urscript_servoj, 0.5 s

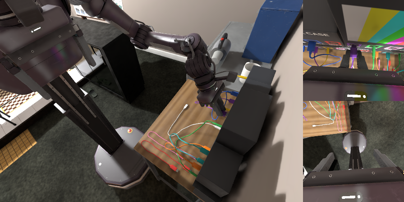R joints 155 16 -111 124 -50 50 -156, 308 -4 495, 0 0 -100, 0 -100 0, 110. L joints 12 34 -8 94 -51 -54 68, 581 307 186, 54 1 -84, 2 -100 0, 18. Torso joints 873. Base. Camera 627 -61 676, -49 41 -77, 77 61 -16
servoj([2.6992, 0.2853, -1.9380, 2.1624, -0.8717, 0.8727, -2.7159]) # right
rq_move(0) # right
servoj([0.2046, 0.5949, -0.1378, 1.6407, -0.8937, -0.9426, 1.1850]) # left
rq_move(214) # left
set_torso([0.873])
set_base([0.000, 0.000, 0.0000])

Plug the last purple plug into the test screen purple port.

servoj([2.6931, 0.2773, -1.9520, 2.1474, -0.8710, 0.8720, -2.7316]) # right
servoj([0.2931, 0.5678, -0.1765, 1.5372, -0.8680, -0.9377, 1.1393]) # left
rq_move(234) # left
set_base([-0.001, 0.000, 0.0012])
